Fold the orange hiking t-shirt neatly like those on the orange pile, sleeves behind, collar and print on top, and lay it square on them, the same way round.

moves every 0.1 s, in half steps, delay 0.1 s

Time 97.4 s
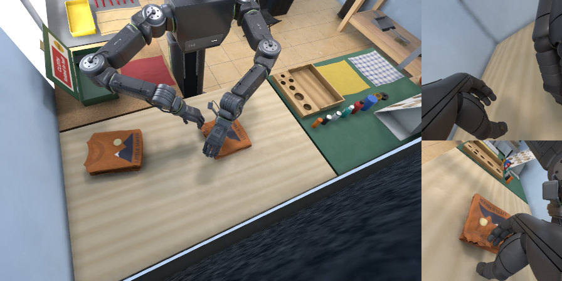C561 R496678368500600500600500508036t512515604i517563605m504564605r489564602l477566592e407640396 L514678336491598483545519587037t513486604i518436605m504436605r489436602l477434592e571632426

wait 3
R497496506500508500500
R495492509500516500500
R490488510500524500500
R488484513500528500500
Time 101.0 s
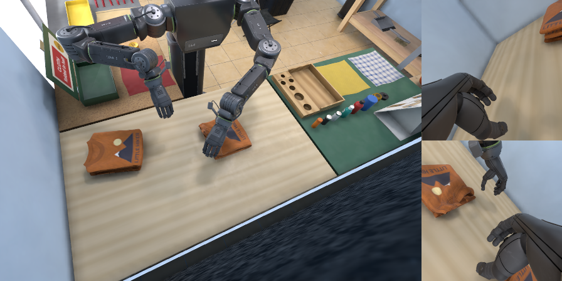C561 R468665372496600506553507416036t512515604i517563605m504564605r489564602l477566592e388627416 L514678336491598483545519587037t513486604i518436605m504436605r489436602l477434592e571632426

R432498493507522504500
R432498496507524504500
R433496497509526505500
R435496502509526505500
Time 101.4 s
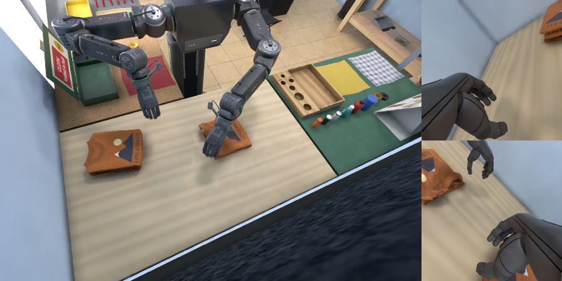C561 R457665371495599511542512410036t512515604i517563605m504564605r489564602l477566592e383623424 L514678336491598483545519587037t513486604i518436605m504436605r489436602l477434592e571632426

R436496503507528504500e485492536
R438498507506530503500e487488540
R439498511506534503500e487488540
R440498517506536503500e488476544
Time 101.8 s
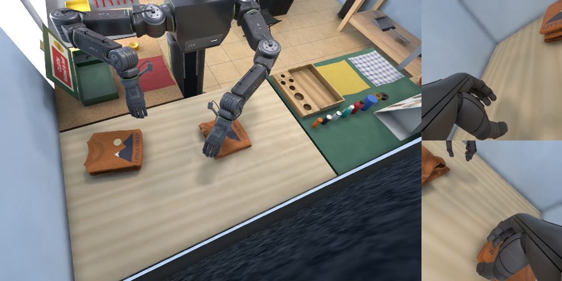C561 R446664371496599517526517405036t512515604i517563605m504564605r489564602l477566592e381621431 L514678336491598483545519587037t513486604i518436605m504436605r489436602l477434592e571632426

R441496521507538501500e490472546
R441496524507538501500e491462550
R444496527507538501500e494456550
R447496530504538501500e500456547
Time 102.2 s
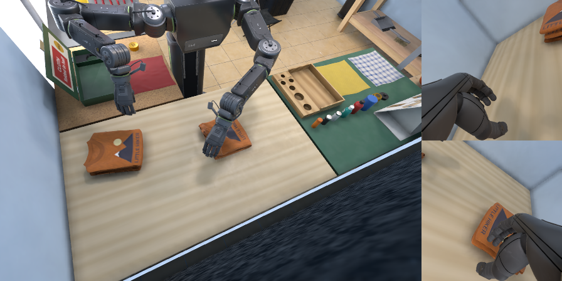C561 R437664374499598521507521402036t512515604i517563605m504564605r489564602l477566592e379616439 L514678336491598483545519587037t513486604i518436605m504436605r489436602l477434592e571632426

R453496529504538501500e501452545
R456498532506536500500e505448544
R460498531506534500500e508448541
R464498529503532500500e508458538
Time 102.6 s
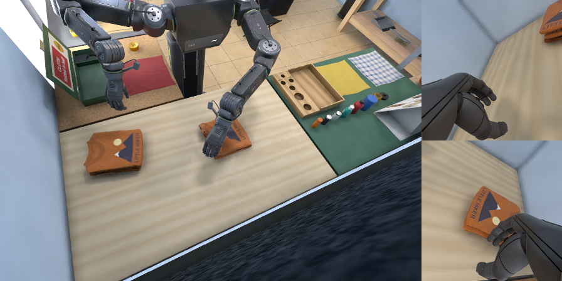C561 R427664380504597524483524404036t512515604i517563605m504564605r489564602l477566592e379608447 L514678337491598483545519587037t513486604i518436605m504436605r489436602l477434592e571632426

R468498528503528500500
R474496525503526500500
R482498519
hold
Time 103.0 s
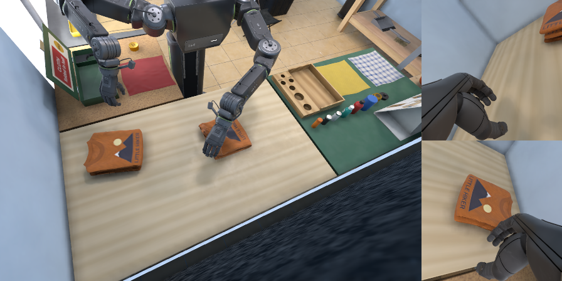C561 R422664384509597524468526409036t512515604i517563605m504564605r489564602l477566592e380602454 L514678337491598483545519587037t513486604i518436605m504436605r489436602l477434592e571632426

hold
hold
R513500493497490500500 L509498505500504500500
R525502485493478502500 L514496508501508499500
R535504478493470502500 L520494511503510500500
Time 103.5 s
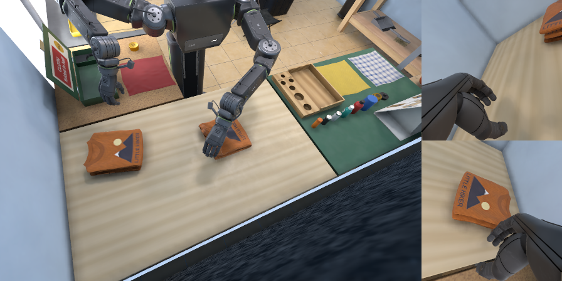C561 R422664384509597524467526409036t512515604i517563605m504564605r489564602l477566592e380601455 L515678337491598483546519587037t513486604i518436605m504436605r489436602l477434592e571632426

R539506476492466503500 L520494511503510500500
R540506478490464502500 L522496512503510500500
R545504479490464502500 L522496512501510499500
R548504479492464500500 L523496514503510497500
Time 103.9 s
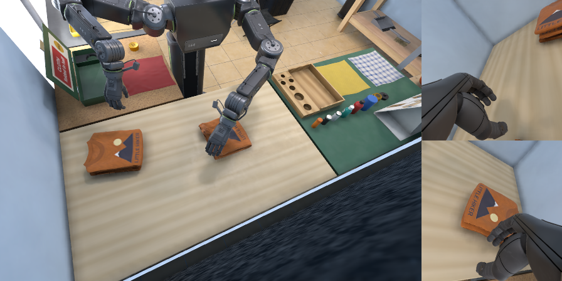C561 R427665380503598521484521404036t512515604i517563605m504564605r489564602l477566592e380604449 L518677338491598485551517584037t513486604i518436605m504436605r489436602l477434592e574633427

R550506479490466499500 L526496513503512497500
R553508479490466499500 L526496513503512497500
R556508482490466499500 L526496513503512497500
R559508482490468499500 L527496515504512498500
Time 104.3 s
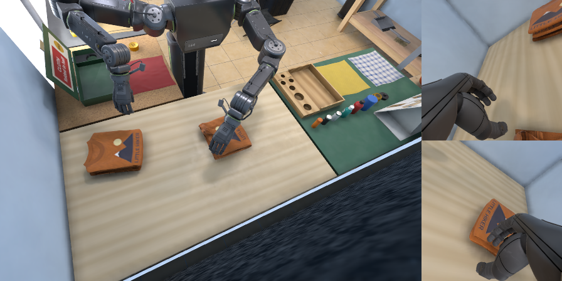C561 R435666376499599516504516401036t512515604i517563605m504564605r489564602l477566592e379607443 L522677340491599487557515581037t513486604i518436605m504436605r489436602l477434592e577634428

R562510484490470499500 L530496515504514498500
R565510484489474497500 L530496515503514497500
R568512484490476496500 L532498516503514497500
R573514484490476496500 L532500516503514497500
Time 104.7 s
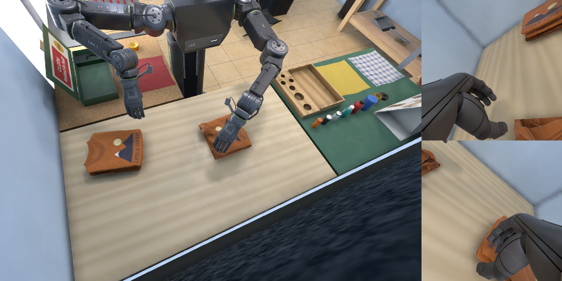C561 R446668372497599510522511403036t512515604i517563605m504564605r489564602l477566592e380613435 L526677342492599490563513577037t513486604i518436605m504436605r489436602l477434592e580634429

R579516487490478496500 L533500518503516497500
R587518486487478496500 L536500517503516497500
R593518489486480495500 L537500519503518497500
R599520492487480493500 L537500519503518497500
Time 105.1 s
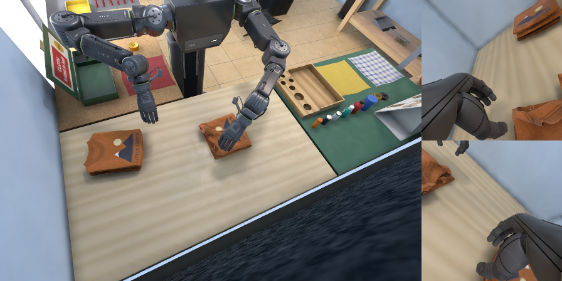C561 R458671369498600504535505406036t512515604i517563605m504564605r489564602l477566592e383622424 L532677344493599492570511571037t513486604i518436605m504436605r489436602l477434592e583635431

R602520495489482495500 L539500520503518497500
R603520499489484495500 L537502519503518497500
R603520504490486496500 L536502520504518496500
R598518513493490496500e568566437 L536502520504516496500
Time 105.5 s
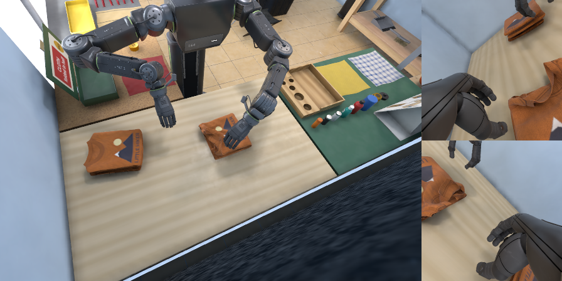C561 R475675367501600497545497411036t512515604i517563605m504564605r489564602l477566592e391635411 L538677347494600494577508563037t513486604i518436605m504436605r489436602l477434592e585636432

R592514519496494496500e569550442 L534502519503516497500
R586510526497500497500e571532443 L533502518503516497500
R583508532499504499500e576502437 L530504518503516497500
R582506536500512500500e584450426 L530506518503514497500
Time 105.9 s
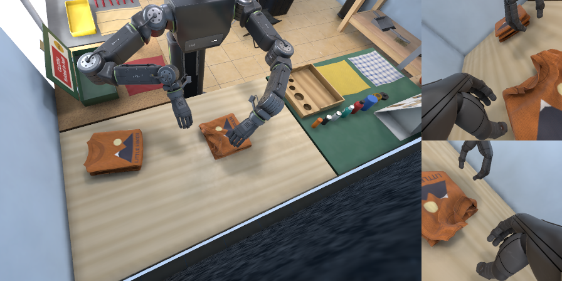C561 R489678369503600495549494413036t512515604i517563605m504564605r489564602l477566592e403644401 L543678350495600497582506557037t513486604i518436605m504436605r489436602l477434592e587637434

R579504536501518501500e596400420 L529508516503514497500
R577502535501524501500e615356422 L530508515501514496500e499500499
R572502532501530501500e634342437 L529510516501514496500e501496499
R567502531503536503500e647344455 L527510515501514496500
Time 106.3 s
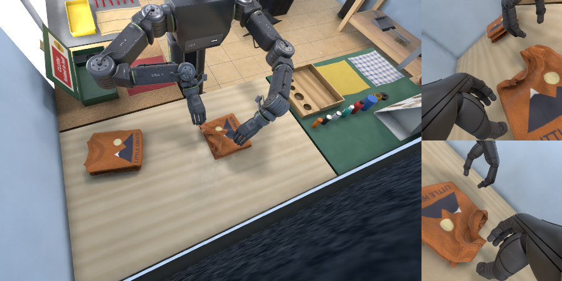C561 R505679375503600495541494409036t512515604i517563605m504564605r489564602l477566592e419632388 L549679352497600499587503548037t513486604i518436605m504436605r489436602l477434592e588637434

R564502528503538503500e656364478 L524512515503512497500
R563500527503540503500e656386496 L522510512503510497500
R562502528501538501500e650414510 L520512514501508499500
R560504527500536500500e635436518 L517512511500508497500
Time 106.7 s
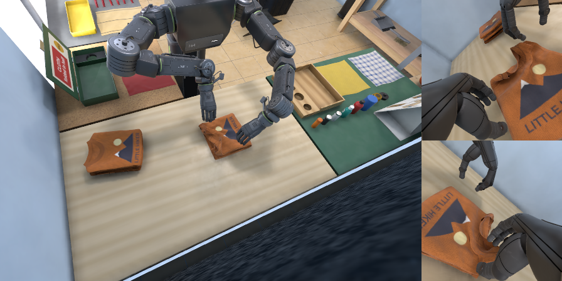C561 R517680380501600496521496402036t512515604i517563605m504564605r489564602l477566592e444609382 L553681354499600500591501542037t513486604i518436605m504436605r489436602l477434592e589637435

R557506527500534500500e619454522 L514510511
R553508526501532501500e610470527 L513510510500504500500
R552510524503532500500e600480529 L513510510500504500500
R549512521503532500500e591488529 L513510510
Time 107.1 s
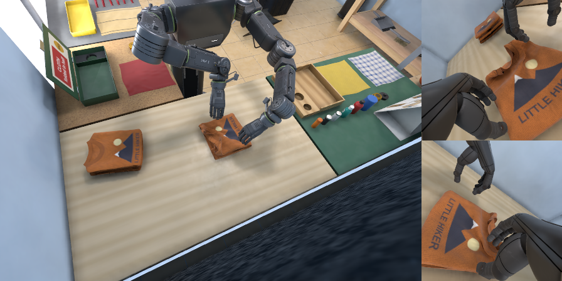C561 R527681384500600496501496400036t512515604i517563605m504564605r489564602l477566592e466599386 L556684356500600500592500539037t513486604i518436605m504436605r489436602l477434592e590638435

R547512520501532499500e584494530 L512510508
R544514520501532499500e579498531 L509510508500502500500
R542514520501532499500e573502531 L507510507
R539514517501532499500e567506531 L507510507500502500500
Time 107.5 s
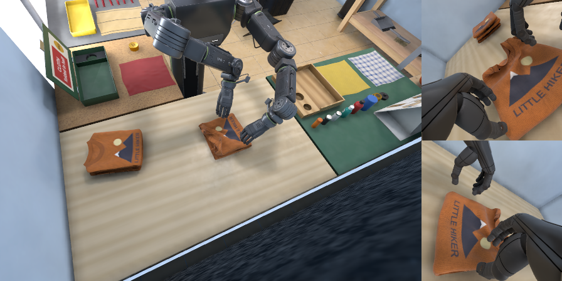C561 R535683387499600498482498402036t512515604i517563605m504564605r489564602l477566592e481597391 L558686357500600500593500537037t513486604i518436605m504436605r489436602l477434592e591639436

R536516517501530499500e562508531 L506510506
R533516515501530499500e557512530 L506508506
R530516515501530499500e553514528 L503508506
R529516513501528499500e550514528 L503508506
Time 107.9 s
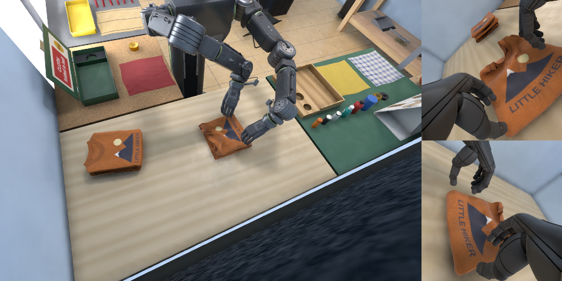C561 R541686390500600499464499407036t512515604i517563605m504564605r489564602l477566592e492598396 L560687357500600500593500536037t513486604i518436605m504436605r489436602l477434592e591640437

R527514512501526499500e543512527 L502508504
R519510509501520499500e530508520 L502506504
Re517508511
R500500503500504500500
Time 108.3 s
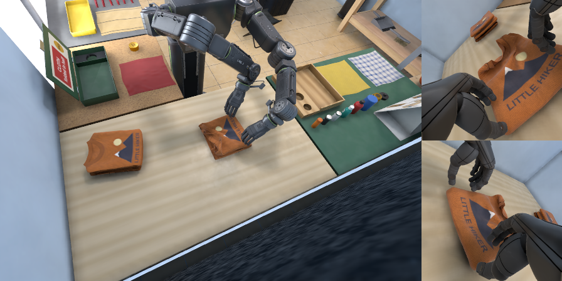C561 R546689392500600500450500413036t512515604i517563605m504564605r489564602l477566592e499600401 L560689358500600500593500536037t513486604i518436605m504436605r489436602l477434592e592641437

hold
hold
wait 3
R496500499
hold
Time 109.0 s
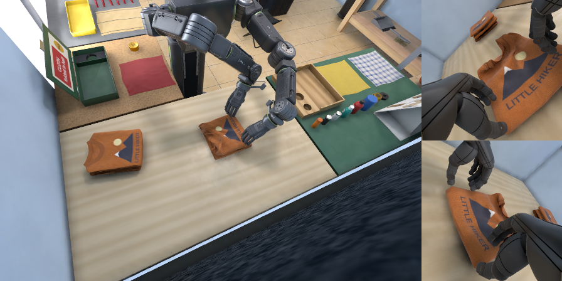C561 R547689392500600500448500414036t512515604i517563605m504564605r489564602l477566592e500600402 L561689358500600500593500536037t513486604i518436605m504436605r489436602l477434592e592641437

hold
hold
R497498500
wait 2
R499506501499500501500 L499506501499502501500
R499514501496500502500 L500514503
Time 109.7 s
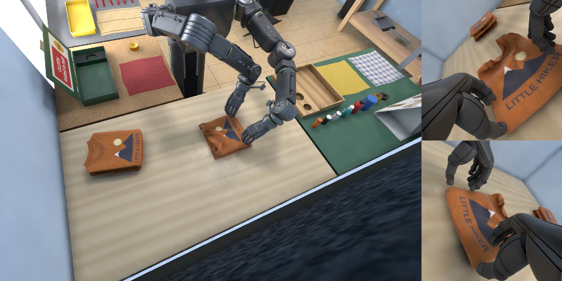C561 R546689392500600500448500414036t512515604i517563605m504564605r489564602l477566592e499600401 L561689358500600500593500536037t513486604i518436605m504436605r489436602l477434592e592641437

R500522503 L502522504499500504500
R500528503494500503500 L503526506497500506500
R500530503494500503500 L502530507497500506500
R500532503494500503500 L502532507497500506500
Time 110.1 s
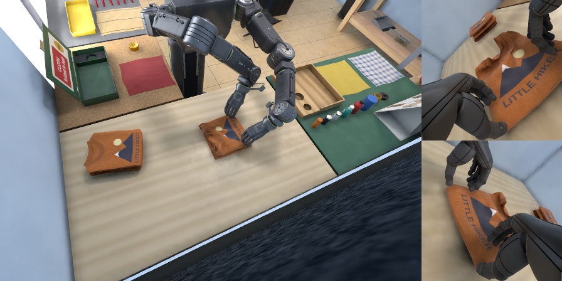C561 R546692392499600498449497414036t512515604i517563605m504564605r489564602l477566592e501602402 L561692358498600499593502536037t513486604i518436605m504436605r489436602l477434592e592643438

R500530503494500503500 L500528506497500506500
R500524500 L500524503
R500514500 L500514503497500503500
R499506501497500500500
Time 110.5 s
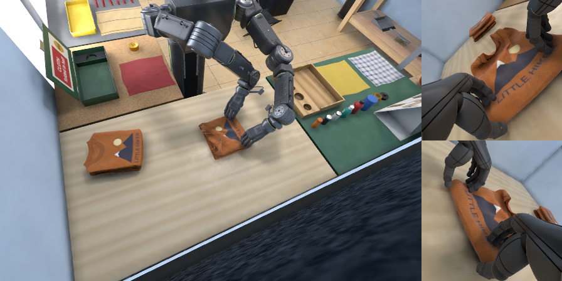C561 R547698392497600495449494414036t512515604i517563605m504564605r489564602l477566592e504606403 L561698359494600498593506536037t513486604i518436605m504436605r489436602l477434592e591647439

hold
hold
hold
hold
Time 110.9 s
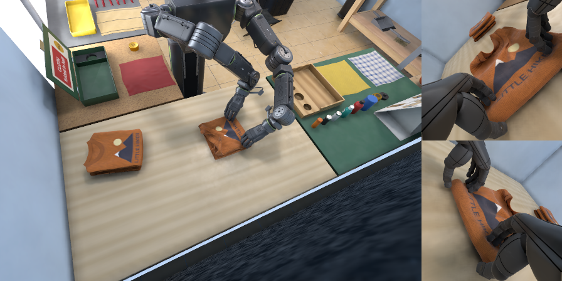C561 R547698392496600494449493415036t512515604i517563605m504564605r489564602l477566592e505607403 L562699359493600497593507536037t513486604i518436605m504436605r489436602l477434592e592648439

hold
L496498502
hold
L496498502
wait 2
R497500500
R497502500 L497502503
L497504503
R499502501 L499506501
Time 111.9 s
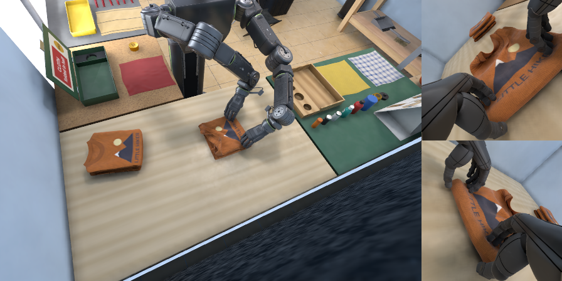C561 R547699392496600494449493415036t512515604i517563605m504564605r489564602l477566592e505607403 L561699359493600497593507536037t513486604i518436605m504436605r489436602l477434592e591648439

R499502501 L497504500
L497504500
R497502500 L496506502
R497502500 L497506503
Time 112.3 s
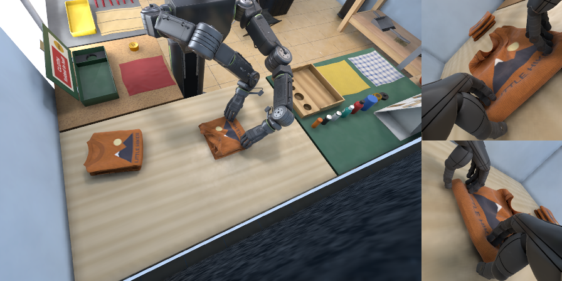C561 R547699392496600494449493415036t512515604i517563605m504564605r489564602l477566592e505608403 L561700359493600497593507536037t513486604i518436605m504436605r489436602l477434592e591648439

Lm500500501
R499502501
R499502501m499500500 L499502501
hold
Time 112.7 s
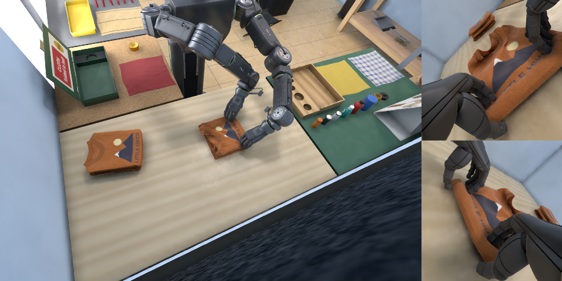C561 R547699392496600494449493415036t512515604i517563605m504564605r489564602l477566592e505608403 L561700359493600497593507536036t513486604i518436605m504437605r489436602l477434592e591649439

R497502500m499499500 L499504501
R497502500 Lm499499501
Ri501500500 Li500500501
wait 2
Rm501500500
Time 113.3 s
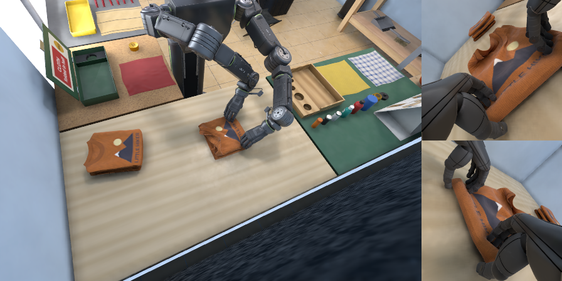C561 R547700392496600493449492415036t512515604i518563605m503563605r489564602l477566592e505608403 L561700359493600497593508536036t513486604i518437606m503437605r489436602l477434592e591649439

Ri500501500
hold
Lm500499500
Li500499499
Rm500501500
R499502501
hold
Ri499500500 Lm500498501
R499502499
R499504499m499500501
hold
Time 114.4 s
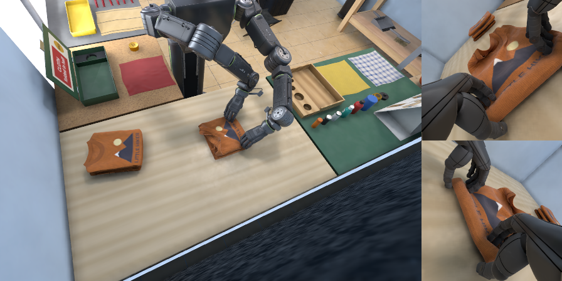C561 R547700392496600493449492415036t512515604i517564605m504564605r489564602l477566592e505609403 L561700359493600497593508536037t513486604i518436605m503437605r489436602l477434592e590649439

Li500500501m501498501
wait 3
Lm500499501
Rt500503500i501497500m500497500r500497500l500496500 Lt500496500i500504500m499502501r500504500l500503500
R496502499t500505500i501495500m500495500r500495500l500494500 L494502500t500495500i500506500m499505500r500505500l500505500
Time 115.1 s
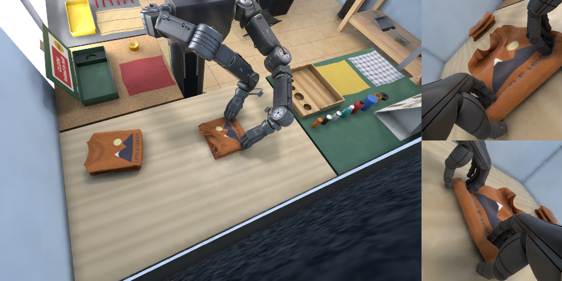C561 R547700392496600493449492415036t512515604i517563605m503563605r489564602l477566592e505609403 L561700359493600497593508536036t513485604i518437606m504436605r489436602l477434592e590649439

R496502496l500494500 L492502500t500495500i500507500m500505500r500505500
R494502494t500504500i500495500m500495500r500495500l500494500 L493504499t500495500i500507500m500505500r500505500l500505500
R496502496t500504500i500495500m500495500r500496500l500495500 L493504499t500496500i500507499m500505500r500506500l500505500
R496502496t500504500i500495500m500495500r500496500l500495500 L494502500t500496500i500508499m500505500r500506500l500505500
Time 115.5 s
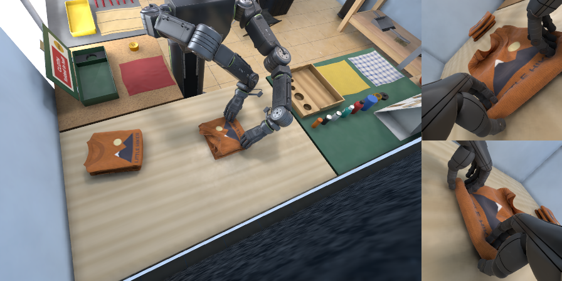C561 R546700391496600493449492415026t513520604i518558605m503558605r489558602l477558592e505609403 L560700358493600497593508536025t513480605i518442606m503442605r489443602l477440592e590649438

R494502494t500504500i500495500m500495500r500496500l500495500 L493502499t500495500i500508499m500505500r500506500l500505500
R494502494t500504500i500495500m500495500r500496500l500495500 L493502499m500505500r500506500l500505500
R494502494t500504500i500495500m500495500r500496500l500495500 L493504499t500495500i500506500m500504501r500506500l500506500
R494502494t500505500i500495500m500495500r500496500l500495500 L493504499t500495500i500506500m500504501r500506500l500506500
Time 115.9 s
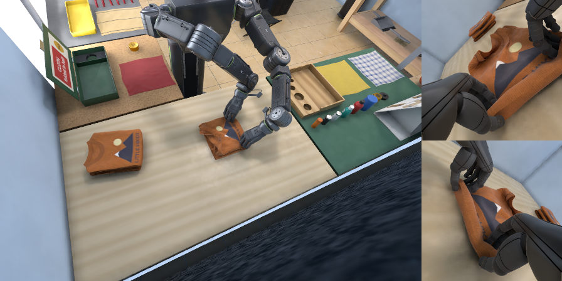C561 R545700390496600493449492415017t513524605i518553605m503553605r489553602l476552592e504608402 L559700358493600497593508536015t513476605i518448606m503448605r489450602l476447592e589649438

R494502494t500505500i500494500m500495500r500496500l501495500 L493504499t500494500i500507500m500505500r500506500l501506500
R494502494t500506500i500494500m500495500r500495500l501495500 L492504500t500492499i500508499m500506499r500506500l501506500
R494504494t500507500i500493500m500495500r500495500l500495500 Lt500496499i500509498m500506499r500506500l500506500
R496504496t500508499i500493499m500495500r500495500l500495500 L494504500i500509498m500506500r500505499l500506500
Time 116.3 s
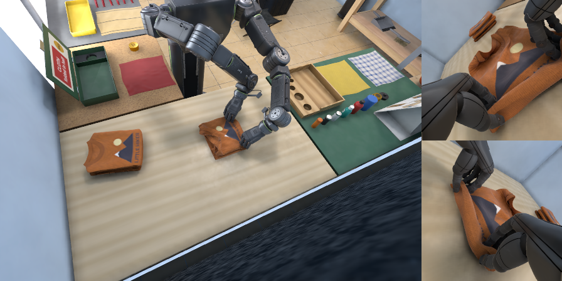C561 R545700389496600493449492414009t513526605i518548606m503549606r489548602l477546592e504608402 L558700357493600497593507536010t513475606i518453607m503452605r489458603l477454592e589649437

Rt500505499i500492498m500494500r500495500l500495500 Li499503499m500505500l500505500
Rm500494499r500495500 Lm500505500
Rt500508498i500496499m500498499r500494500 Lt500492498i499503499m500501499
R499504501t501522492i499490496m501496497r500495500 Lt501479494i499510496m500504497
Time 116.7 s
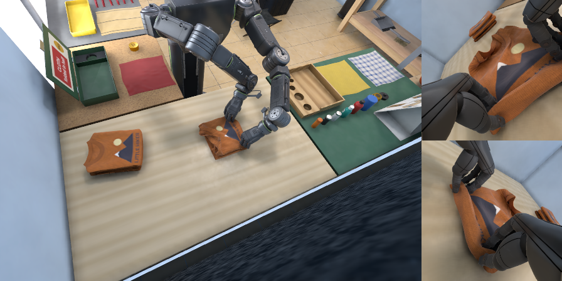C561 R545700388496600493449492414007t513525606i518544606m503545606r489543602l477540592e503608401 L557700357493600497593507536009t513477606i518455606m503456606r489461602l477460592e588648437

Rt503534486i498484493m501493496 Lt503468487i498517493m501508496
Rt504540479i498480490m501491495 Lt504462481i498521490m501510495
Rt504538480 L499502501
Lt503463481m500510495
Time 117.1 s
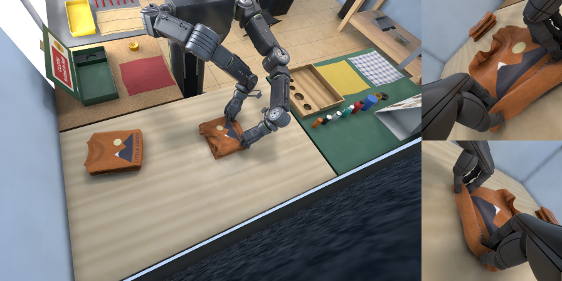C561 R545700388496600493449493414003t513529605i518545606m504545605r489540603l477540592e503608401 L557700357493600497593507536004t514474605i518457606m504457605r489461602l477460592e588648437

hold
Li498521489
Rm500491495 Lt504463481
Ri499478489
hold
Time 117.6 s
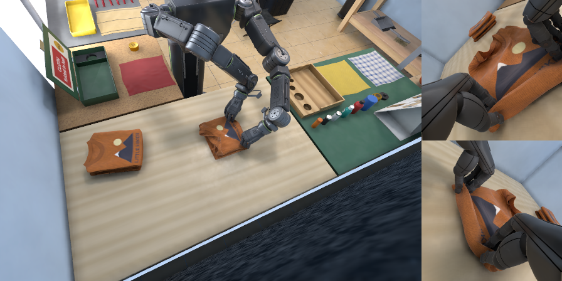C561 R545700388497600493449493414003t513529605i517545606m503545605r489540603l477540592e503608401 L557700357493600497593507536003t513473605i517457606m501458605r489461602l477460592e588648437

hold
Rt505537480
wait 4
R497502500
R497494500e501496499 L499496501e494492497
R497480500e501482499 L499480501e494478497
R497462500e501462499 L499460501e494458497
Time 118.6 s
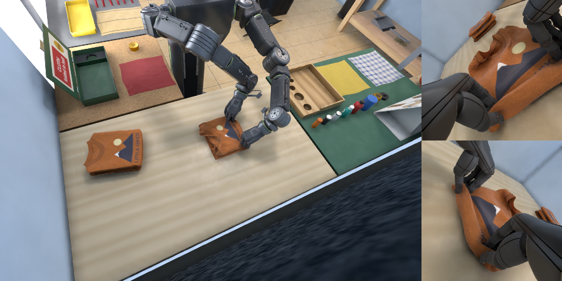C561 R545700388497600493449493414003t513529605i517546606m502544605r489540603l477540592e503608401 L557700357493600497593507536003t513473605i517457606m501458605r489461602l477460592e588648437

R497444500m502491496e499448499 L499442501m503510495e497446497
R497430503500500500500e496438499 L497430503e500438497
R497434503e496440499 L497434503e497440497
R499438501e499444499 L497438503e496442496
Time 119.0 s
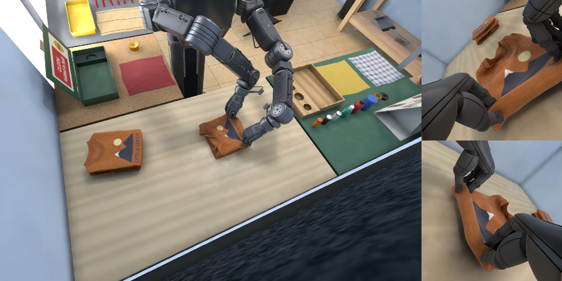C561 R545692388496600494449493414003t513530605i517546606m503545605r489540603l477540592e503600401 L557692357493600497593507536003t513473605i517457606m502457605r489461602l477460592e589640437

R499444501e501448499 L499444501e493446496
R499454501e503454500 L499454501e490450496
R499472501e503470500 L500470503e491466495
L499486504
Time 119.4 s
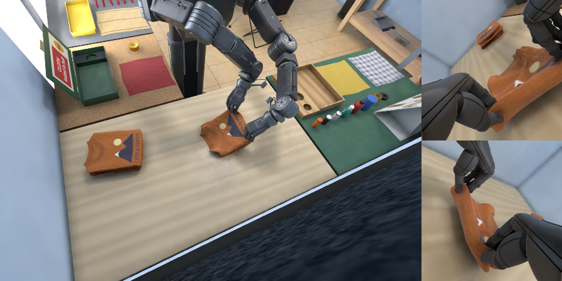C561 R545682388496600494449493414003t513530605i517546606m504545605r489540603l477540592e503590401 L557682357493600497593507536003t513473605i517457606m502457605r489461602l477460592e589631437

L497496503
R497498500
hold
hold
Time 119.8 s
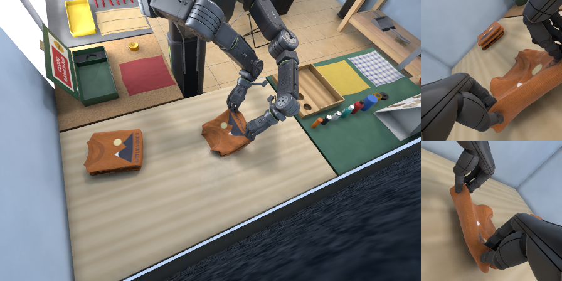C561 R545681388496600494449493414003t513530605i517546606m504545605r489540603l477540592e503588401 L557681357493600497593507536003t513473605i517457606m502457605r489461602l477460592e588629437

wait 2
R499488501 L499488501
R497478503 L499478501
R497468503 L499468501500498500500
R497462503499500501500e494472506 L497462503
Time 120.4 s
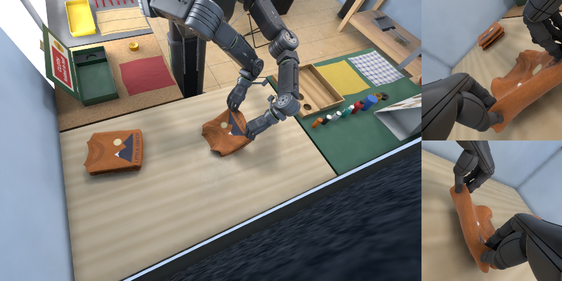C561 R545679388496600494449493414003t513530605i517546606m504545605r489540603l477540592e503587401 L557679357493600497593507536003t513473605i517457606m502457605r489461602l477460592e589628437

R497458503e497466511 L497458503500496503500
R497454503499500501500e498462514 L496454502
R497450503499502501500e495460514 L496448502
R496446502e493458516 L497444500499498501500
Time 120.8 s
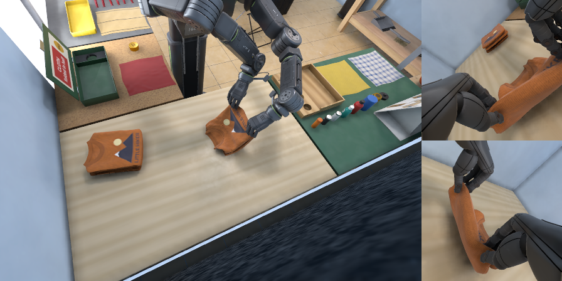C561 R544673389496600493449492414003t513530605i517546606m504545605r489540603l477540592e502582403 L557673357493600497592508537003t513473605i517457606m502457605r489461602l477460592e591626438

R496444502497502500500e493456519 L497442500499496501500
R497442503497500503500e492456520 L497440500497496503500
R497440503e493456521 L496440502499496504500
R497438503497500503500e492456523 L496438502
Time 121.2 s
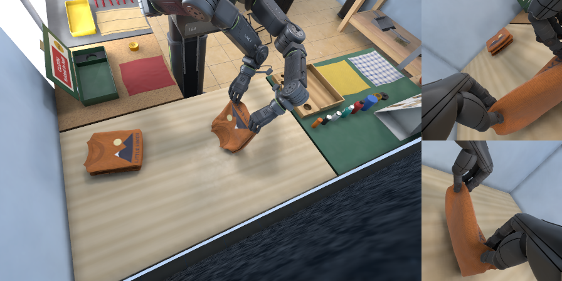C561 R544664389495600492448491415003t513530605i517546606m504545605r489540603l477540592e501574406 L557663357492600496592509539003t513473605i518457606m502457605r489461602l477460592e593622438

R497438503e491456524 L497438500500496503500
R496440504e491458527 L497440500499496501500
R496442504497502500500e491460527 L497440500499496501500
R496444502e491462527 L496442502499496501500
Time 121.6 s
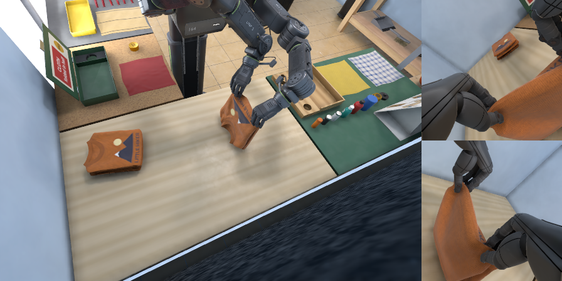C561 R544653389494599491448489415003t513530605i517546606m504545605r489540603l477540592e499566410 L557653356490599495591511541003t513473605i518457606m502457605r489461602l477460592e594617438

R496446502e492466526 L496444502
R496448502499500501500e492468526 L496448502500498503500
R497452503e494472524 L497452500500498503500
R497456503497500503500e495476523 L497458500
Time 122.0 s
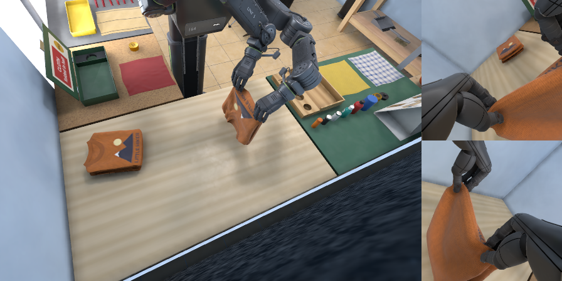C561 R544644389494599490448488416003t513530605i517546606m504545605r489540603l477540592e497559415 L557644356489599495590512542003t513472605i518457606m502457605r489461602l477460592e595613438

R497462503e496480518 L497462500499498501500
R497468503e496484516 L497468500499498501500
R497480503e496490510 L496478502
hold
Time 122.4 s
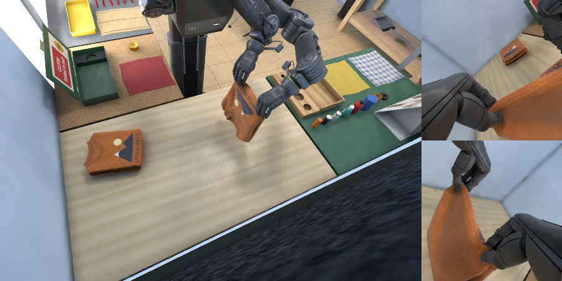C561 R544638389493599489448486416003t513530605i517546606m504545605r489540603l477540592e496555419 L557638356488599494589514543003t513472605i518457606m502457605r489461602l477460592e595610438

hold
hold
hold
hold
